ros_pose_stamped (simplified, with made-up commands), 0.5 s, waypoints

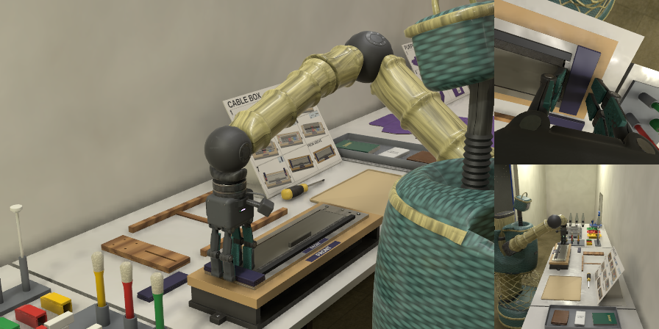R 408 240 99, 0 -1 -100, -27 96 -1, 48. Base. Camera -621 964 698, 77 -57 -30, -60 -80 -2
pose: {position: {x: 0.4080, y: 0.2404, z: 0.0992}, orientation: {x: 0.138, y: -0.990, z: 0.005, w: 0.003}}
gripper: {position: 0.0482}
base: {forward: 0.0000, left: 0.0000, turn_left: 0.000}

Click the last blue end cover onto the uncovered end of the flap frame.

pose: {position: {x: 0.4191, y: 0.2447, z: 0.1292}, orientation: {x: 0.190, y: -0.982, z: 0.002, w: 0.004}}
base: {forward: 0.0001, left: 0.0001, turn_left: 0.000}
